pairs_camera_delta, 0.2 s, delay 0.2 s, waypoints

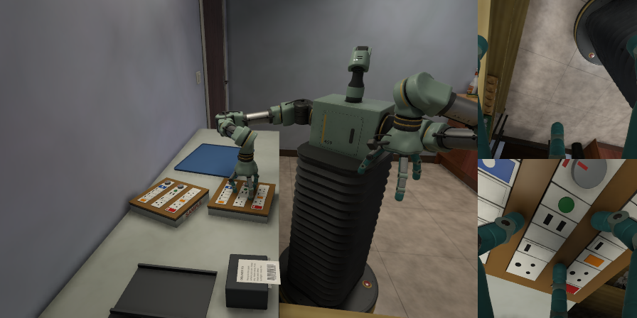R 30 136 1100, 1 90 43, 97 10 -24, 77, tips 0 -47 147, 41 23 146, -38 25 147. L 419 57 719, 2 90 43, -70 -30 65, 142, tips 0 82 147, 71 -41 147, -71 -41 147. Base. Camera 658, -1 -90 -43

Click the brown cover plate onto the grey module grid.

R: position x=+1 y=-12 z=-4 rotation rx=+0.2 ry=+0.0 rz=-0.3 grip=+1 thumb thumb_x=+0 thumb_y=+0 thumb_z=+0 index index_x=-1 index_y=+0 index_z=+0 middle middle_x=-5 middle_y=-1 middle_z=+0 | L: position x=+2 y=-1 z=+0 rotation rx=-0.1 ry=-0.1 rz=+0.1 | base forward=+0 left=+0 turn_left=+0.0
